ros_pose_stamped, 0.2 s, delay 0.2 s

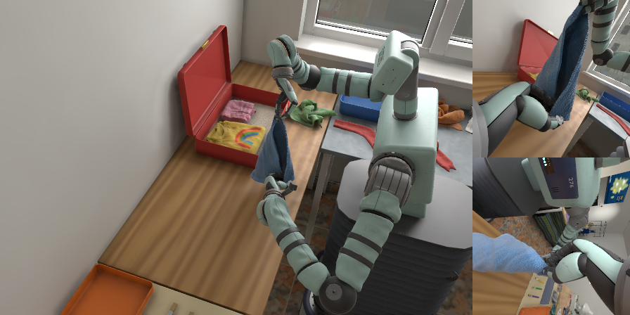R 440 62 343, 31 49 -82, -90 42 -8, 0, tips 14 38 103, 18 45 105, 5 41 103. L 375 118 150, -44 -82 -38, -88 47 0, 15, tips 13 -25 105, 18 -52 106, 3 -53 105. Base. Camera 222 1170 1171, 22 -71 -67, -94 -33 4
right_pose: {position: {x: 0.4398, y: 0.0616, z: 0.3428}, orientation: {x: -0.521, y: 0.797, z: 0.127, w: 0.276}}
right_gripper: {position: 0.0000}
right_thumb: {thumb_x: 0.0144, thumb_y: 0.0380, thumb_z: 0.1028}
right_index: {index_x: 0.0176, index_y: 0.0452, index_z: 0.1053}
right_middle: {middle_x: 0.0046, middle_y: 0.0410, middle_z: 0.1034}
left_pose: {position: {x: 0.3753, y: 0.1182, z: 0.1501}, orientation: {x: 0.426, y: -0.712, z: 0.287, w: 0.478}}
left_gripper: {position: 0.0145}
left_thumb: {thumb_x: 0.0130, thumb_y: -0.0255, thumb_z: 0.1045}
left_index: {index_x: 0.0177, index_y: -0.0523, index_z: 0.1055}
left_middle: {middle_x: 0.0033, middle_y: -0.0529, middle_z: 0.1055}
base: {forward: 0.0000, left: 0.0000, turn_left: 0.000}

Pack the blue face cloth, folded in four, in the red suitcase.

right_pose: {position: {x: 0.4398, y: 0.0615, z: 0.3427}, orientation: {x: -0.522, y: 0.797, z: 0.127, w: 0.276}}
right_thumb: {thumb_x: 0.0167, thumb_y: 0.0627, thumb_z: 0.0884}
right_index: {index_x: 0.0163, index_y: 0.0249, index_z: 0.0950}
right_middle: {middle_x: 0.0038, middle_y: 0.0356, middle_z: 0.0995}
left_pose: {position: {x: 0.3762, y: 0.1182, z: 0.1504}, orientation: {x: 0.426, y: -0.712, z: 0.287, w: 0.478}}
left_gripper: {position: 0.0000}
left_thumb: {thumb_x: 0.0141, thumb_y: -0.0412, thumb_z: 0.1006}
left_index: {index_x: 0.0168, index_y: -0.0408, index_z: 0.1026}
left_middle: {middle_x: 0.0033, middle_y: -0.0454, middle_z: 0.1035}
